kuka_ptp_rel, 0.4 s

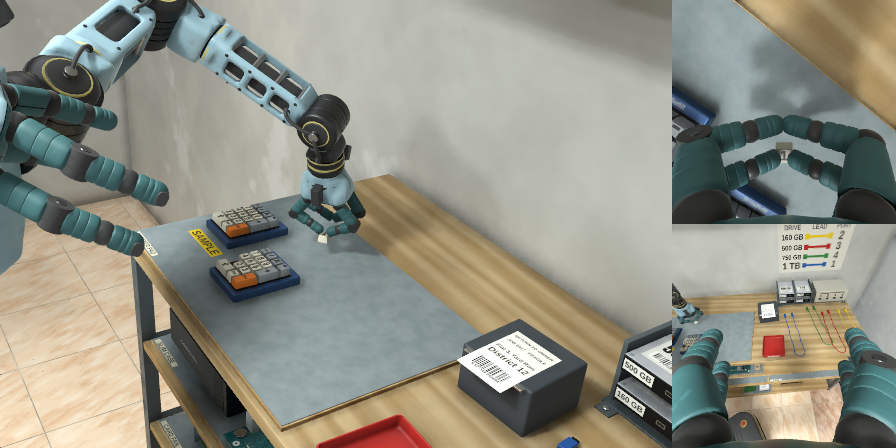R joints 77 36 -29 122 84 -84 112, 430 -33 464, 48 74 -48, 84 -55 -1, 112, tips 19 -66 131, 19 66 131, -19 66 131, -19 -66 131. L joints 55 116 -87 101 -95 58 -2, 233 651 45, -3 23 -97, 99 12 -1, 0, tips 19 6 109, 19 -7 108, -19 -10 109, -19 11 109. Torso joints 715. Base. Camera 805 -400 705, -41 78 -48, 87 49 5

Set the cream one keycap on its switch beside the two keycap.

R: PTP_REL {A1 -0.06, A2 0.01, A3 -0.02, A4 0.01, A5 -0.04, A6 0.04, A7 -0.02}
L: PTP_REL {A1 0.87, A2 5.70, A3 -1.35, A4 8.68, A5 -2.28, A6 -1.73, A7 -3.15}
